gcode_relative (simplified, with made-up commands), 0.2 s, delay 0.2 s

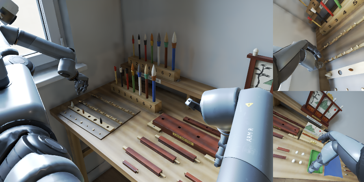R 538 -279 263, 0 0 -100, 100 0 0, 96, tips 17 -13 122, 29 106 123, 6 107 125, -18 107 121. L 356 562 115, -16 26 -95, -83 -56 -2, 15, tips 17 -31 124, 25 -63 124, 6 -63 125, -13 -40 66. Base. Camera 113 -542 711, 41 77 -49, 87 -49 -5

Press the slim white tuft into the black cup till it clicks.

T2 G91 G1 X-14.1 Y3.8 Z-9.4 A-0.1 B0.3 C0.2 S15.5
